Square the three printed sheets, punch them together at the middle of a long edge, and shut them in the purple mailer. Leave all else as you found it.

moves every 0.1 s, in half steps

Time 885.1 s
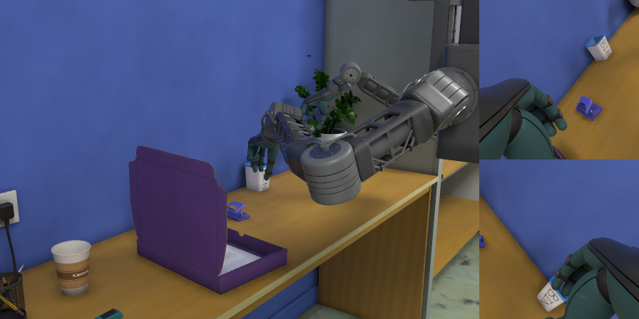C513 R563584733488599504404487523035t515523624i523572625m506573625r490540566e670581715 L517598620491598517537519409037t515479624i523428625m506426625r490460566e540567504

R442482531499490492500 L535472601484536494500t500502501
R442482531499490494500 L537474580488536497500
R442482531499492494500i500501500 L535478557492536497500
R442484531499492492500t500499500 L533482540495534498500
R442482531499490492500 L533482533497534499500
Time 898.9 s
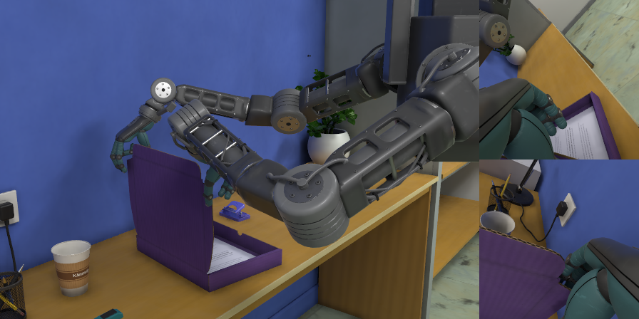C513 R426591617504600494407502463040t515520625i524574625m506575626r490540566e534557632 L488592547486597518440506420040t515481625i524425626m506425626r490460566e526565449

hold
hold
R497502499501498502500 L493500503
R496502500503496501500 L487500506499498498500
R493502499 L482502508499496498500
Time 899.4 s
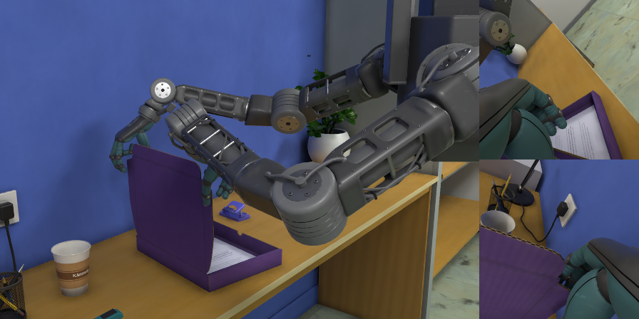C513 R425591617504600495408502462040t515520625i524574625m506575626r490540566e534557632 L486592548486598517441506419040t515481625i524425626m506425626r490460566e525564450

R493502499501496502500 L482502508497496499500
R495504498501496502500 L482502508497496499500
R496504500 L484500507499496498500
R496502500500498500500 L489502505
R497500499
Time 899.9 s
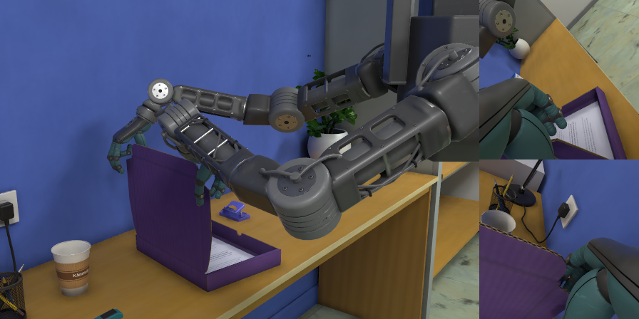C513 R424591617503600496408501460040t515520625i524574625m506575626r490540566e532556631 L483592549487598516443506418040t515481625i524425626m506425626r490460566e524563454

hold
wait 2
Rt500506500i500496500m500494500 Lt500494500i500506500m500505500
hold
Ri500496500m500494500 Lt500494500i500506500m500505500
Rt500505500i500496500m500494500 Lt500495500i500506500m500505500
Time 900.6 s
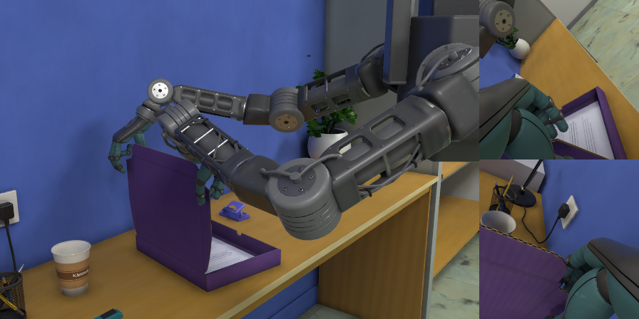C513 R424591617503600496408501460030t515525625i524570625m506569626r490540566e532556631 L483592549487598516443506418029t515475625i524431626m506430626r490460566e524564454

Rt500504500i500496500m500494500 Lt500495500i500506500m500505500
Rt500505500i500496500m500494499 Lt500495500i500506500m500506500
Rt500505500i500496500m500494499 Lt500495500i500506500m500506500
Rt500504500i500496500m500495500 Lt500495500i500506500m500506500
Rt500505500i500496500m500496500 Lt500495500i500506500m500506500
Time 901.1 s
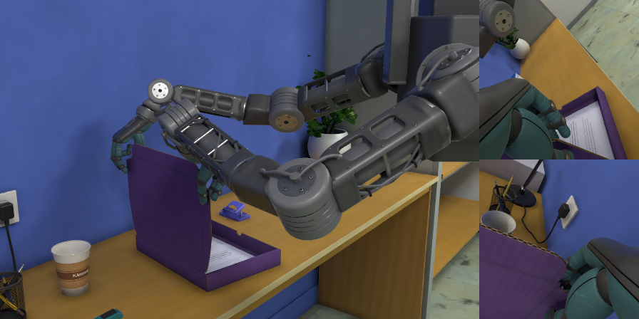C513 R424591617503600496408501460016t515531625i524565625m506561625r490540566e532556631 L483592549487598516443506418015t515469625i524439626m506438626r490460566e524564454

Rt500505500i500496500m500495500 Lt500494500i500507500m500506500
Rt499505500i500496500m501500500 Lt500494500i500507500m500506500
Rt499505500i500495500 Lt500494499i500506499m500506499
Rt500505500i500495500 Lt500497499i499503499m500501499
Rt500505500i500495500 Lt501485494i498506497m500506496r500500499
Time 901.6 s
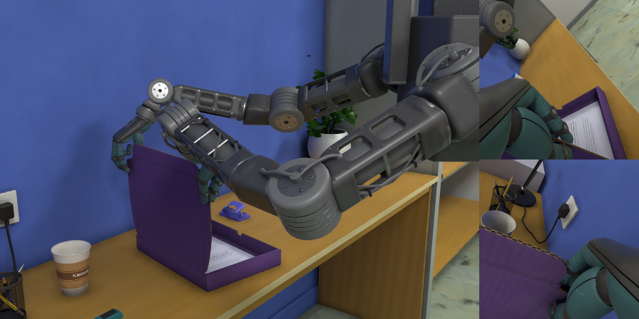C513 R424591617503600496408501460005t515538625i524558625m507559625r490540566e532556631 L483592549487598516443506418001t515463625i524449626m506445626r490460566e524563454

Rt500500499i500495500 Lt503474488i497511495m499512493r500500497
Ri500495500 Lt504467483i496515493m499516491
Rt501507498i499498499m499496499 Lr500500497
Rt502521493i498492496m499490496r500501498 Lt505469485m500516491r500500497
Rt504531486i496487494m499486493r500500497
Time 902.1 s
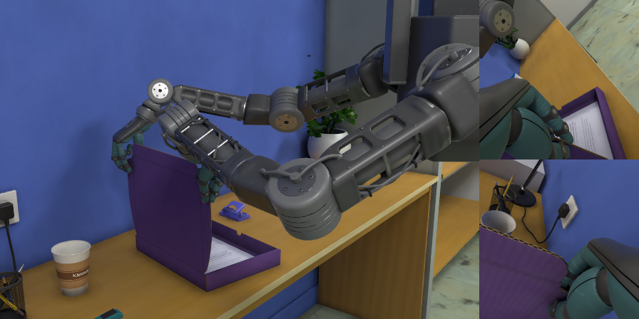C513 R424591617503600496408501460000t515542624i524554625m506558625r490540565e532556631 L483592549487598516443506418000t514460624i524450625m504446625r490460562e524564454

Rt505532483i496485492m499484491r500500497 Lt506469484i495514493r500500497
Ri496484492r500500497
Rr500500497 Lr500499497
Ri500483492r500500497
Rt507531484m497486493r500500497
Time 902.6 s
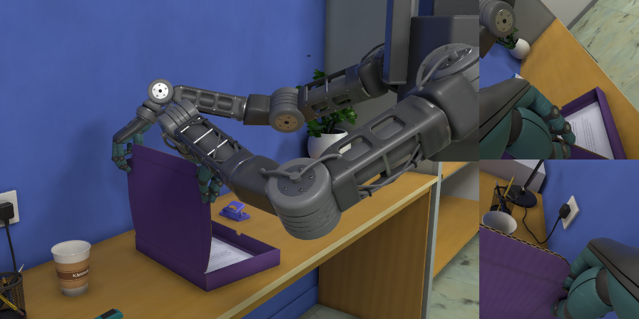C513 R424591616503600495409501460000t512543624i518553624m507556624r490540560e532556631 L483592549487598516443506418000t515460624i527451625m506446625r490459558e524564454

Ri502485493r500501497 Lr500499499
Ri502483492
hold
Ri498485493r500501498 Lt506469484r500499499
R500500504502508499500t507532483i494489495 L502500499502492499500
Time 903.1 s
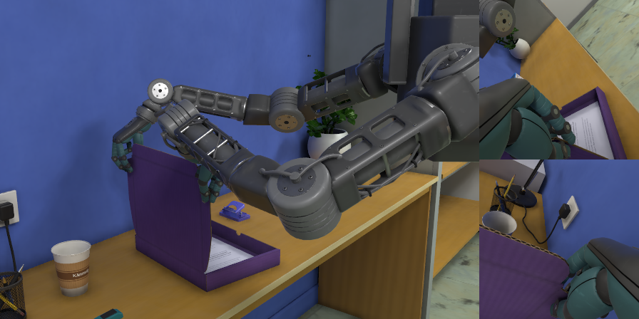C513 R424591616503600495409501460000t513542624i527551624m504557625r490542557e532556631 L483592549487598516443506418000t515460624i527451625m506446625r490458557e524564454

R502500505499524498500 L503500501503478497500i492514492r500499499
R503500507498536496500 L505500502506466495500
R505500506498542495500i496487494m501485492r500501500 L507500501506460495500
R505500506499542492500 L505500502508460494500
R505500506499542492500 L505500502508460494500
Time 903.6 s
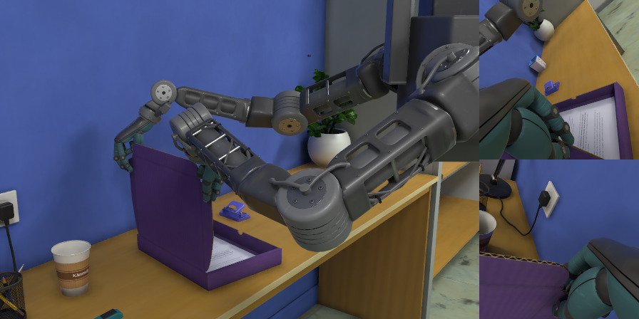C513 R425591617506600493401505485000t510543624i523551624m503558625r490543556e534559632 L483592550486597517467512406000t513461624i525452624m506445625r490457556e528567449

R503500507499542492500t511532483 L504502505508460494500t509468484
R504500505499542492500 L504502505508458494500
R505498502499542492500i498490495m502482491 L504500505508458494500i495512494m498518490
R505498502499540492500 L504500505510458493500
R505498502500540491500 L502500505510460493500
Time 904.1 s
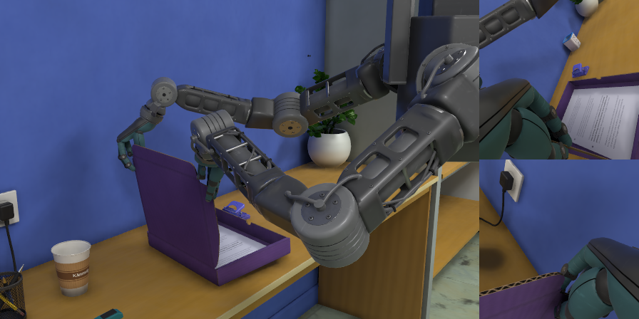C513 R427591618509599488403512520000t507542623i523549623m500559625r490543556e534559631 L484592552484597519501519402000t511460624i521453624m510444625r490457556e533571444

R504498500500540491500t515534483i498493497 L501500508508460494500t513468484i499511495m495519490
R505500498500542491500 L501500508508460494500
R507500497499542489500 L500500509508460494500t515467483i499508496m495520489
R507500497499540487500t515534482i497491496m505481490 L500502509510460493500
R506502495500540487500 L500502509508460494500
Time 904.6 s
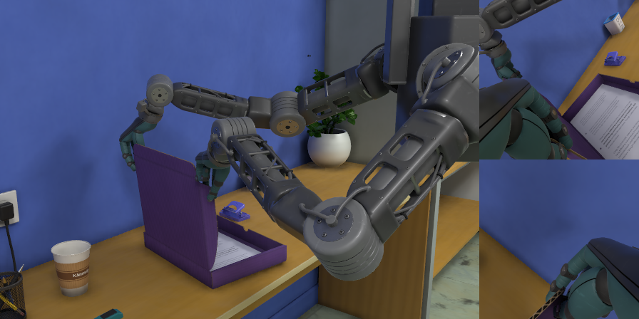C513 R428591618512598485414517548000t508542624i523550624m500559625r490543556e532558627 L485592553483597520531525408000t510460624i522454623m507443626r490457555e538577444

R506502495501540488500 L500502509508460494500
R506502495501540488500 L499502507508460494500t516468483m498521488
R508500494500540487500t516534482i498489495 L499504507510460493500
R507500492500540485500 L499504507510462493500
R506500493500540485500 L497504508508462494500t517468483i499510495m498521487
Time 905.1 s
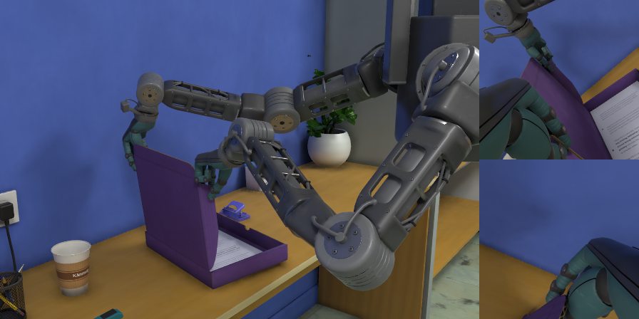C513 R429591618515597481437524574000t509542624i523551624m500558625r490543556e527554620 L484592555482596522561529426000t510460623i521452624m506443626r490457555e544584449

R506502493501540484500t515535481i496488494 L499504507507460492500e519524533
R506500495501540484500 L499506507509460491500
R506500493501540484500 L499506507509460491500
R506500495500530487500 L498506505506468495500t516469483i496511494m497522486
R506498495499516489500
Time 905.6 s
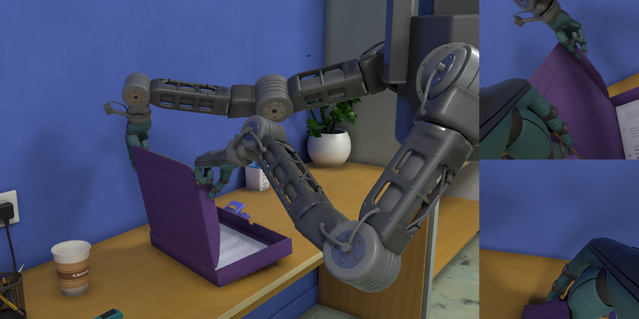C513 R430592617517596478467527591000t510542624i522552624m500559625r490543556e521545611 L483591556481595524583529452000t512459623i523452624m508443626r490457555e548589457

L501504502
Lt519469483
Rt515535481i498487494m504480489
hold
R503500501492502501500 L501504502495500504500
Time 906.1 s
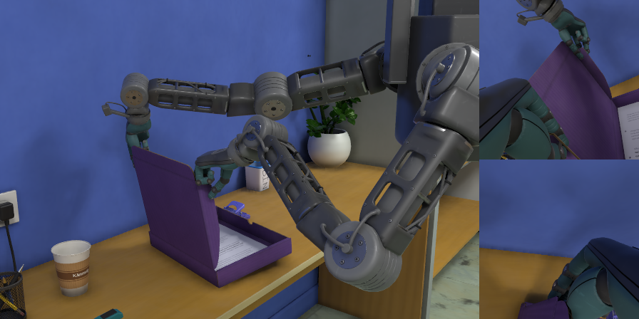C513 R431592616519596478471527592000t513542624i521553625m506558625r490543556e521543609 L483591556480595524585529456000t510459623i518451624m506444626r490457555e549590458

R502500499488502508500t511534482m497484492 L501504502492500510500
R505500502485502511500 L502504504489500514500
R505500502485502511500 L503504503487500515500
R503500501484502509500t513534482m499482491 L501504502486500513500
R502500499486502508500 L500506500488500512500
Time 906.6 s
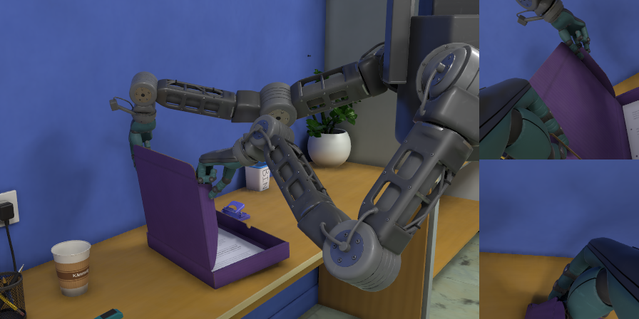C513 R431591617509595470468531590000t512542624i521553625m504558625r490543556e525552616 L483591557471594516582533454000t510460623i518451624m506444626r490457555e548590459

R502500499489502505500
L502504499
hold
hold
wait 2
R501502497
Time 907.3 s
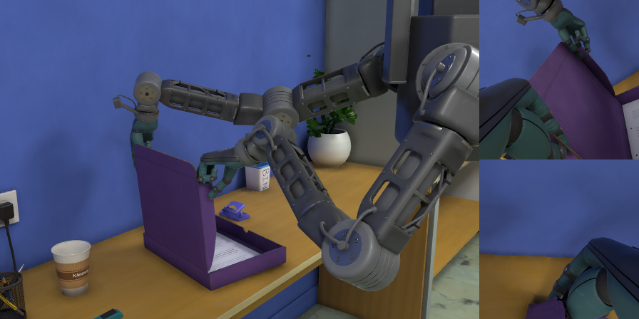C513 R431591616506594468467532589000t512542624i521553625m503558625r490543556e526554618 L483591557468594514581535453000t510459623i518451624m506444626r490457555e548590459

R503502497
hold
hold
hold
R508502507495494498500t506518493i500493497m502490495e508502518 L500504500498512501500t511483494i502508497m499511494
R516502515496488500500t500501500i500499500m500499500 L503504501496524500500t500501500i500501500m500501500
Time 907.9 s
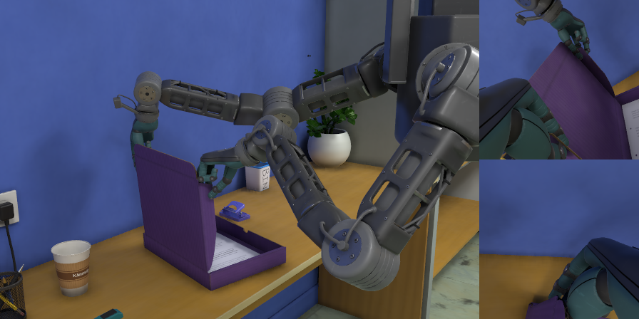C513 R431591617506594468466533588000t512542624i521554625m503558625r490543556e527554619 L484591557468594514580535451000t510460623i518451624m506444626r490457555e548589458

R520502524496486502500t500498500i500502500m499502500 L503504501494530501500t500502500i499498500m500498500
R519502522499484503500t500496500i500504500m499504500 L503504501494532501500t500504500i498496500m500496500
R512502517502478504500t502487500i500511500m499510500r500499502 L501504497493534499500t503509500i499488500m500489499r500501502
R501500506504470505500t503483499i501514500m501514499r500498506 L499500494492534497500t505512500i501486501m500489500r500501503
R493500503505466506500t504483499i502510500m502513499r500497507 L499500492491536495500t507512500i503487501r500502508
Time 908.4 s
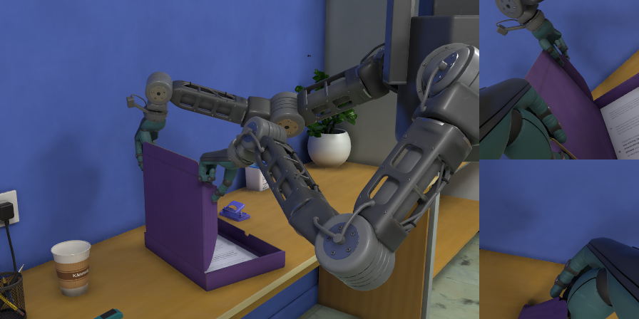C513 R434591621508595470450530581022t513530624i521564625m502570625r490542558e532559627 L485592556473595517563531429018t511471624i517441624m506434625r490458557e543584451

R492500501505466506500t503488499m505509499r500498506 L499498492491536495500t506509500i503491501m500498500
R493500503505466506500t502493499m503500500r500499504 L499498492491536495500t502502501i504495501r500501506
R493496503505468506500t500500501m502493501r500500503 L501496493493532494500t500498501r500500506
R492478506506478504500t499505501i501500500m500491501 L503476492495522494500t499496500i503499500r500500507
R493456508507492501500t499506501 L505456491497510493500t499497500r500500506
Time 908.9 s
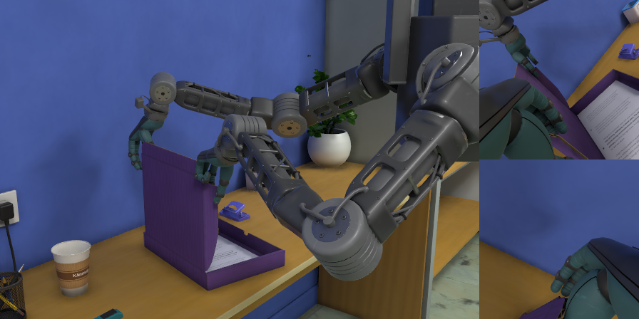C513 R432590622511597477429524566034t516521624i523568625m506571625r490540565e533559630 L485591554482597517543523413029t516476625i523432626m506432625r490460568e537576446

R491442509509500500500 L505440491499502492500r500500501e474470496
R491442509509500500500 L504442489499498492500r500500497
R493444508508500499500t500501500 L504442489499498492500r500500496
R493446508506500499500 L505446491499500492500
R495462504 L503462497
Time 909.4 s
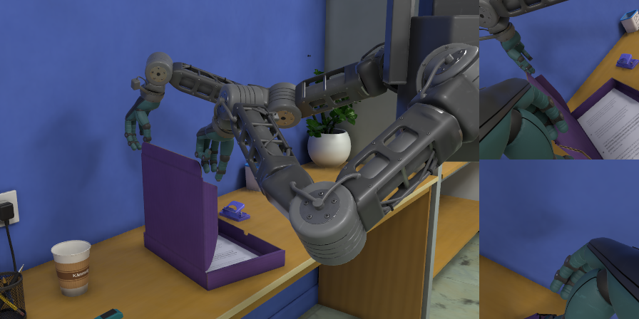C513 R430576624511598484428519567028t515525624i524568625m506568625r490540566e529552629 L487577552488598516544519412028t515475624i524432625m506432625r490460567e531570446

R498484501503500501500
R502500499
hold
hold
hold
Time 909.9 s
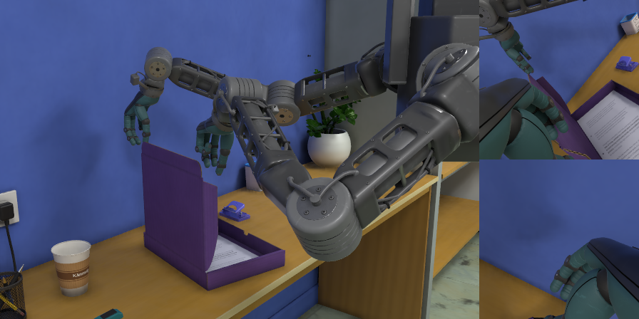C513 R430574625511598485428518567028t515525624i524568625m506568625r490540566e529551629 L487575552489598515544519412028t515475624i524432625m506432625r490460566e530569446

hold
R498502501
hold
R498500501
hold
hold
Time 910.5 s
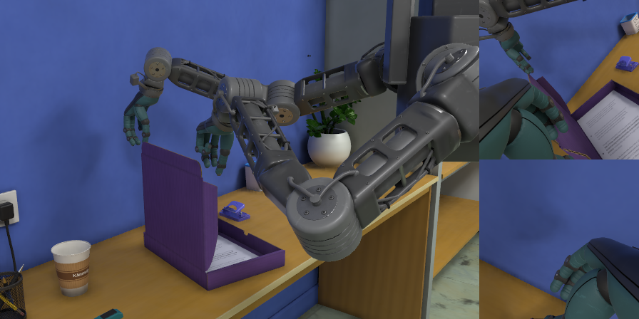C513 R430574625511598485428518567028t515525624i524568625m506568625r490540566e529551629 L487575552489598515544519412028t515475624i524432625m506432625r490460566e530569446

R538500507501486502500t500495500i500505500m500505500 L496488502500510509500t500504500i500496500m500496500
R577502511502472504500 L495476504501522517500
R600512512502464504500e585558584 L494470507502528523500
R594522503500462504500e585546576 L494472507502530523500
R583534493500462504500 L492470506501530526500
